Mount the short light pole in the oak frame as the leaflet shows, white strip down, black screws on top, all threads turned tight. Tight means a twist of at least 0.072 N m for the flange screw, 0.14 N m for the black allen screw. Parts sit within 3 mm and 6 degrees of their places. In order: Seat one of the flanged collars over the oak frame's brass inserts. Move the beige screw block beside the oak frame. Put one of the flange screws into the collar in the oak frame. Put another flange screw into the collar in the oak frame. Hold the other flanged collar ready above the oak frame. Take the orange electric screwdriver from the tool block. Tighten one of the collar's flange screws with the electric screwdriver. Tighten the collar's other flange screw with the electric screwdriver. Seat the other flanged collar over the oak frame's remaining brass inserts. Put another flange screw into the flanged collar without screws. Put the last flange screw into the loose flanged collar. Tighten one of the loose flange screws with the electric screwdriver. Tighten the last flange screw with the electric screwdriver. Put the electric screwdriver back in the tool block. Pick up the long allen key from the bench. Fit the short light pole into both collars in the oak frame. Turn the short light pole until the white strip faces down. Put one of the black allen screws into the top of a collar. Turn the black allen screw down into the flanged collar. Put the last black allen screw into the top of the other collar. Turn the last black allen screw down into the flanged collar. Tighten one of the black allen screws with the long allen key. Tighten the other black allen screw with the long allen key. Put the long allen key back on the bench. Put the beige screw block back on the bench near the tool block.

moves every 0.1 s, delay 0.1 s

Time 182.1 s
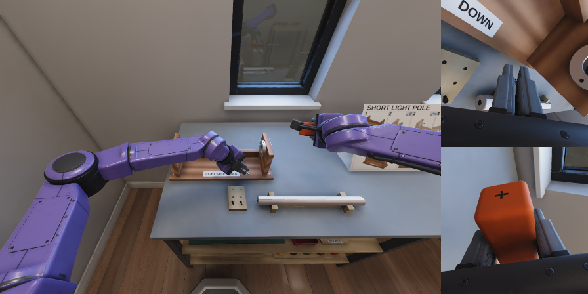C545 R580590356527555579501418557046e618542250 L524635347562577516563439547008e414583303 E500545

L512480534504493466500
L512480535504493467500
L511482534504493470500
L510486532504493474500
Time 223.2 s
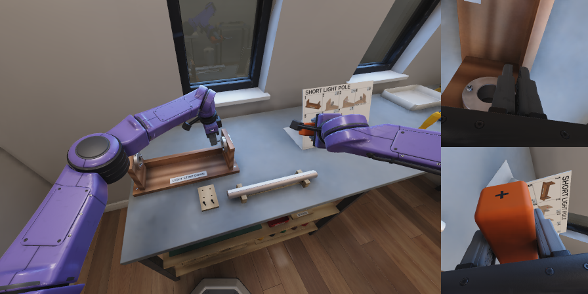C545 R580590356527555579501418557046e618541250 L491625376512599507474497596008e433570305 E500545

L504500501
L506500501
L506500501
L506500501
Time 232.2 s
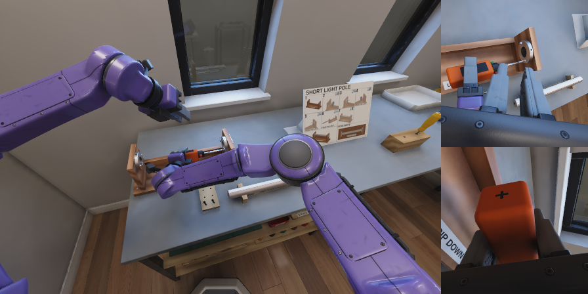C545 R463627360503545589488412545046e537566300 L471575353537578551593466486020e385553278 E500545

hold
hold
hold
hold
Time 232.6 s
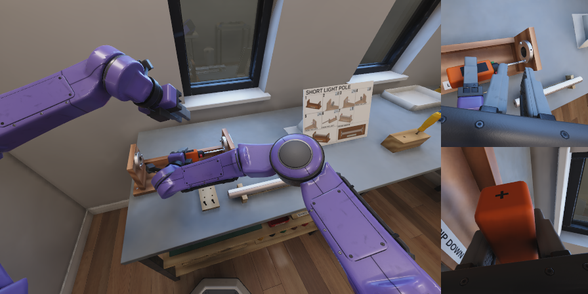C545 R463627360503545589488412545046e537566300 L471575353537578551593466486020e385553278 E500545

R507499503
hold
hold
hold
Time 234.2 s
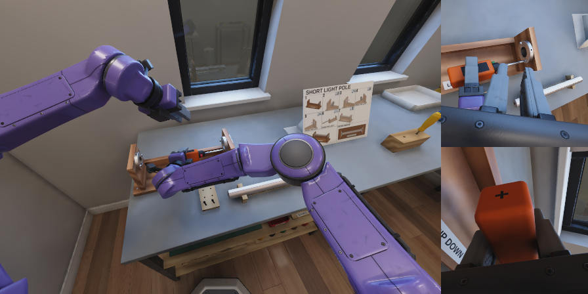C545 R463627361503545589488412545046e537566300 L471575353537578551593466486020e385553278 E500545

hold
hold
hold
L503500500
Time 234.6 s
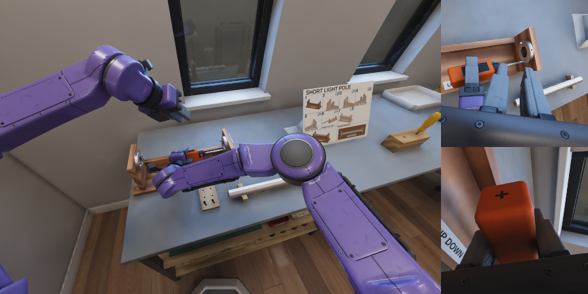C545 R463627360503546589488412546046e537566300 L471575353537578551593466486020e385553278 E500545

hold
hold
hold
R507499503501501500500
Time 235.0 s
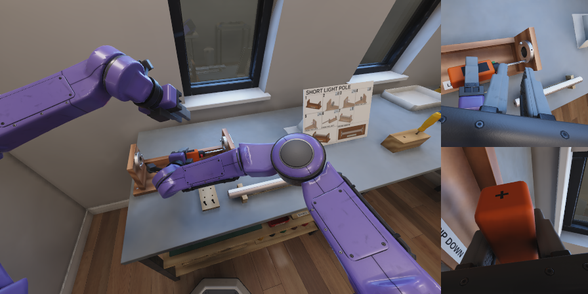C545 R463627360503546589488412546046e537565300 L471575353537578551593466486020e385553278 E500545

hold
hold
hold
hold
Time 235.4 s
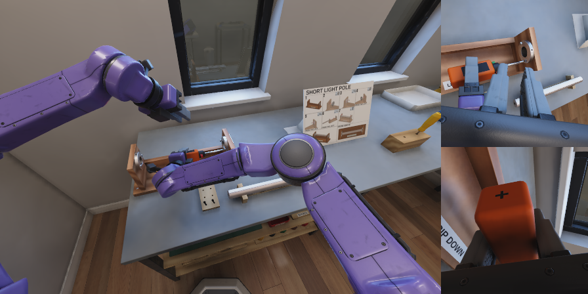C545 R464627360503547588487413547046e537566300 L471576353537578551593466486020e385553278 E500545

R507498504
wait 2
R506499503500501500500
R505500503497501499500
R504500502494501498500
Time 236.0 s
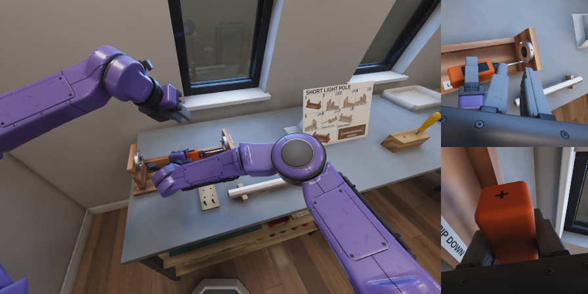C545 R463627360503548588487413548046e537565300 L471575353537578551593466486020e385553278 E500545

R502500501493501498500
R501500500
R499500500
R496499499
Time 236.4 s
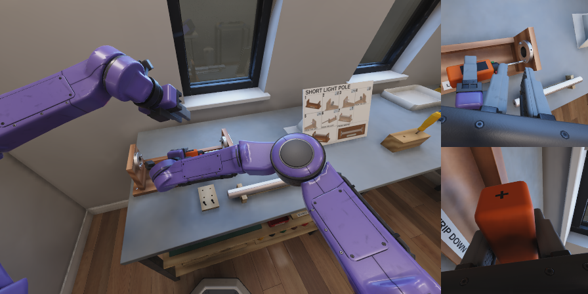C545 R463628360505554584486417554046e536565300 L471575353537578551593466486020e384553278 E500545

R493499498 L500500499
L499500499
hold
hold
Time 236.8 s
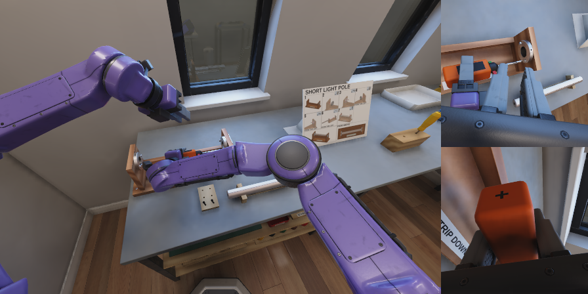C545 R461628360505554584486417554046e534566299 L470576353537578551593466486020e384553278 E500545

hold
hold
hold
R499499503501500500500 L501499500
R498499507502500500500
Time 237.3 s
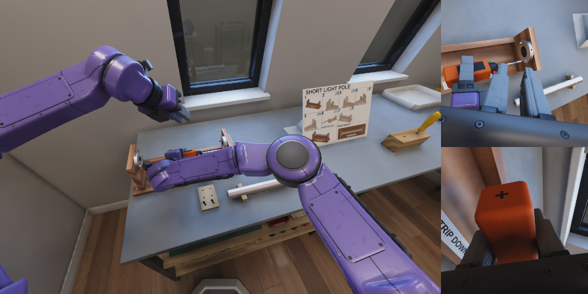C545 R461628360505554584486417554046e534566299 L470576353537578551593466486020e384553278 E500545

R495498514503500501500e495508500
R492498521504500501500e492510498
R490497524505500502500e489514498
R490498523506499501500e487513497
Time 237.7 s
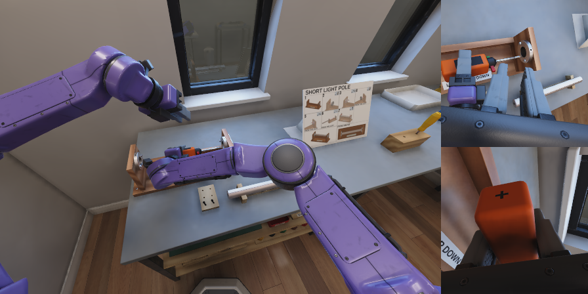C545 R459628365505551586487415551046e532569299 L471576353536578551593466486020e384553278 E500545

R492498518505499501500
R495498512504499501500
R497498506502500501500
hold
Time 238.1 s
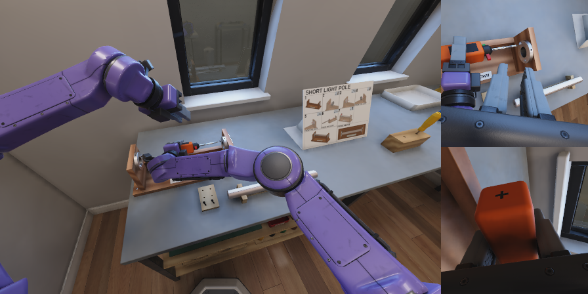C545 R456627373504546589488412546046e528572298 L471576353537578551593466486020e384553278 E500545

hold
hold
R501499500
R503498500
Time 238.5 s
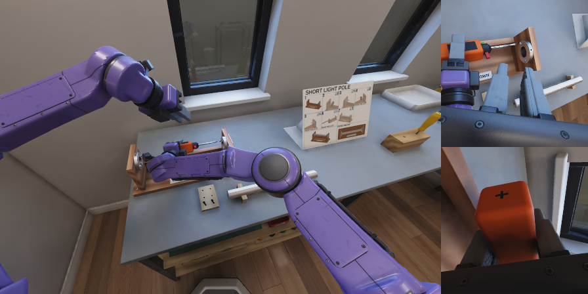C545 R456627373503545589488412546046e528573297 L471576353537578551593466486020e384553278 E500545

R505498501
R507498501
R507499502
R507499501
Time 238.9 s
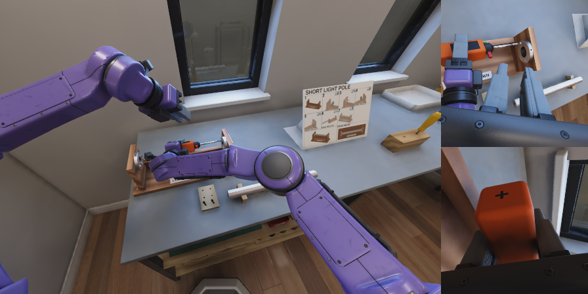C545 R457627374503545589488412545046e529572298 L471576353537578551593466486020e384553278 E500545

R506499501
R506499502
R506499502
hold
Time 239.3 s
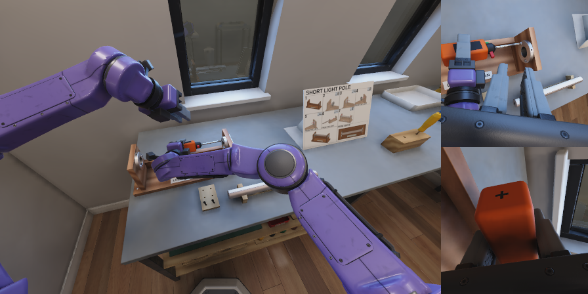C545 R459627374503546589488412546046e531571299 L471576353537578551593466486020e385553278 E500545

R506498502
hold
R506499502
R507499503
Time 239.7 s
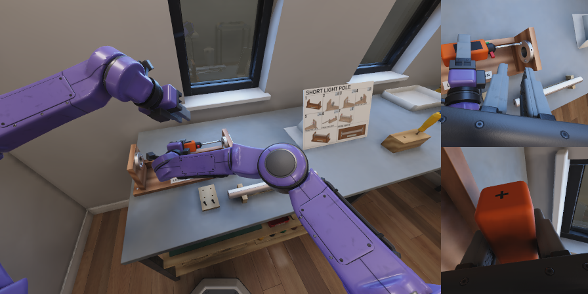C545 R459627374503546589488412546046e531571299 L471576353537578551593466486020e385553278 E500545

hold
hold
hold
hold
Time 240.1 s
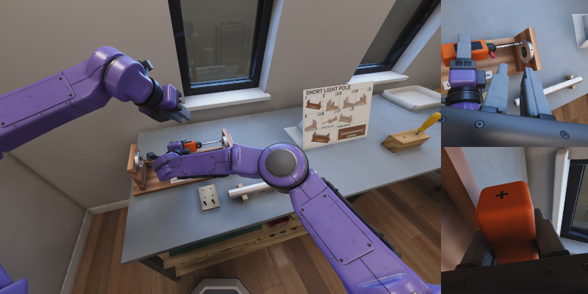C545 R459627374503546589488412546046e532571299 L471576353537578551593466486020e385553278 E500545

hold
hold
hold
hold
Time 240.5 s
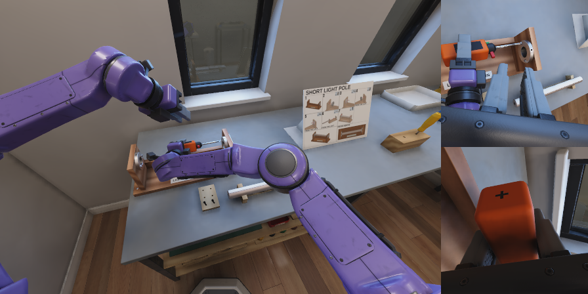C545 R459627374503546589488412546046e532571299 L471576353537578551593466486020e385553278 E500545

hold
hold
hold
R507498503
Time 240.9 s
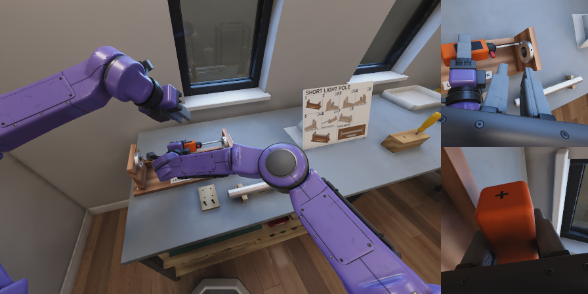C545 R459627374503546589488412546046e532571299 L471576353537578551593466486020e385553278 E500545

hold
hold
R507499503
hold
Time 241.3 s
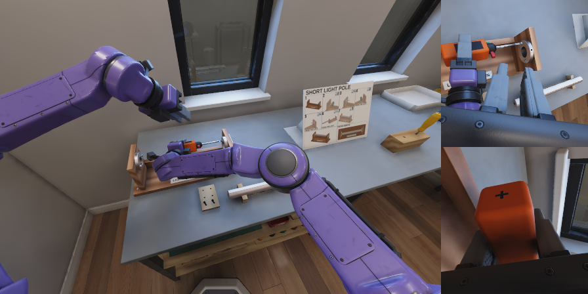C545 R459627374503546589488412546046e532571299 L471576353537578551593466486020e385553278 E500545

hold
hold
R507499503
hold
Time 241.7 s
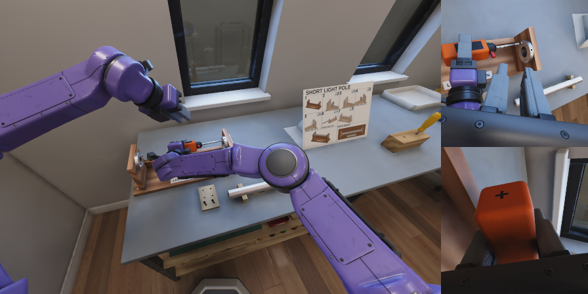C545 R459627374503546589488412546046e532571299 L471576353537578551593466486020e385553278 E500545

hold
R507498503
hold
hold
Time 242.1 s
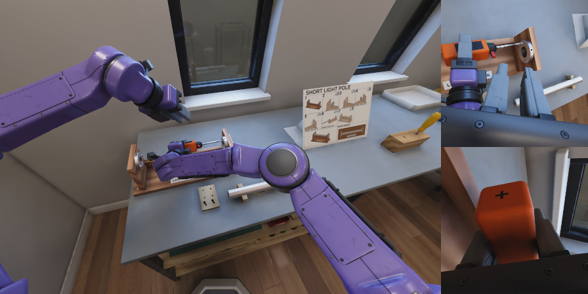C545 R460627374503546589488412546046e532571299 L471576353537578551593466486020e385553278 E500545

R507499503
hold
hold
R507499503
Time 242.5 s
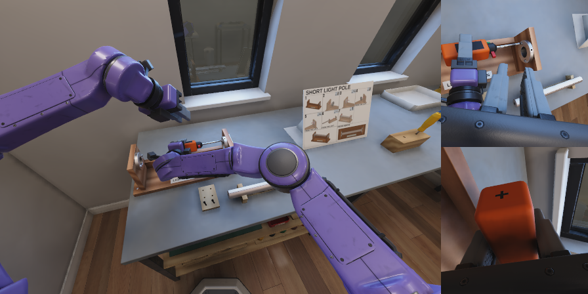C545 R460627374503546589488412546046e532571299 L471576353537578551593466486020e385553278 E500545

hold
R508499503
hold
R507498503
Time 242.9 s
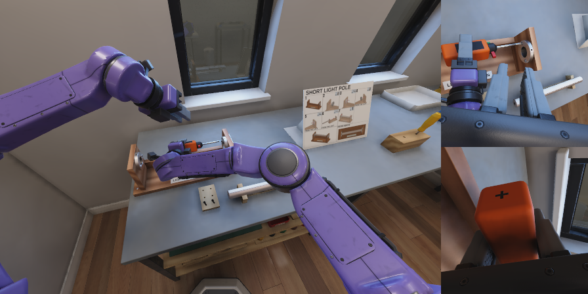C545 R460627374503546589487412546046e532571299 L471576353537578551593466486020e385553278 E500545

hold
hold
R508498503
hold
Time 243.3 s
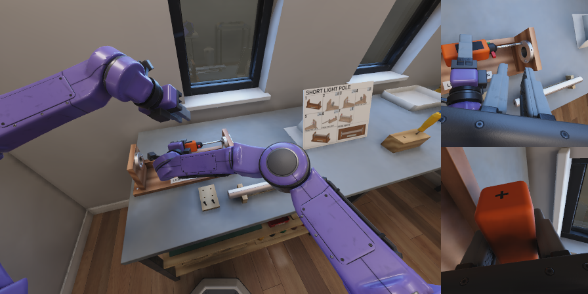C545 R460627374503547588487412547046e532570299 L471576353537578551593466486020e385553278 E500545

hold
R507497503
hold
hold
hold
